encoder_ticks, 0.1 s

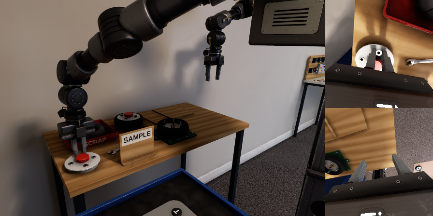R joints 95 44 -116 118 -68 -7 -3, 440 -300 1066, 0 0 -100, -26 -96 0, 70. L joints 64 25 -102 26 -59 9 84, 592 431 873, 0 0 -100, -21 -98 0, 16. Torso joints 946. Base. Camera -46 770 1255, 59 -75 -30, -79 -62 1
3124,2544,728,3386,1273,1964,2015,70,2781,2332,884,2349,1381,2150,3008,16,946,0,0,2048

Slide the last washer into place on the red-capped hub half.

3124,2544,728,3386,1273,1964,2015,70,2782,2333,885,2351,1380,2149,3008,31,946,0,0,2048
